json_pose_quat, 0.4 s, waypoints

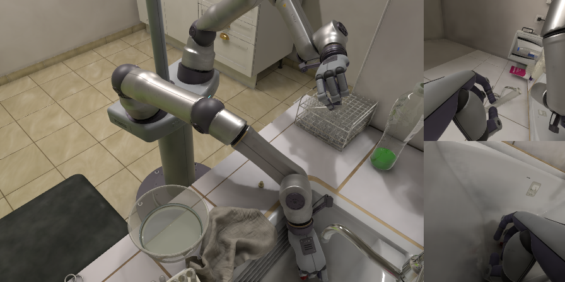R 763 -320 733, -1 22 -97, 73 -67 -16, 7, tips 17 30 113, 25 72 114, 5 36 99, -11 31 88. L 672 -144 1108, 61 -51 -60, 9 80 -59, 0, tips 18 -40 113, 24 -61 114, 6 -32 79, -11 -28 71. Camera 751 -775 1583, -40 58 -71, 82 57 0
{"right": {"position": [0.763, -0.320, 0.733], "rotation": [0.105, -0.913, -0.393, -0.040], "gripper": 0.007, "thumb": [0.017, 0.030, 0.113], "index": [0.025, 0.072, 0.114], "middle": [0.005, 0.036, 0.099], "ring": [-0.011, 0.031, 0.088]}, "left": {"position": [0.672, -0.144, 1.108], "rotation": [0.321, -0.063, 0.893, -0.310], "gripper": 0.000, "thumb": [0.018, -0.040, 0.113], "index": [0.024, -0.061, 0.114], "middle": [0.006, -0.032, 0.079], "ring": [-0.011, -0.028, 0.071]}}

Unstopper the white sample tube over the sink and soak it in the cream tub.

{"right": {"position": [0.759, -0.416, 0.855], "rotation": [0.060, -0.897, -0.423, -0.109], "ring": [-0.011, 0.031, 0.087]}, "left": {"position": [0.653, -0.217, 1.094], "rotation": [0.295, -0.065, 0.906, -0.296], "thumb": [0.019, -0.048, 0.107], "index": [0.024, -0.052, 0.110], "middle": [0.005, -0.032, 0.078]}}
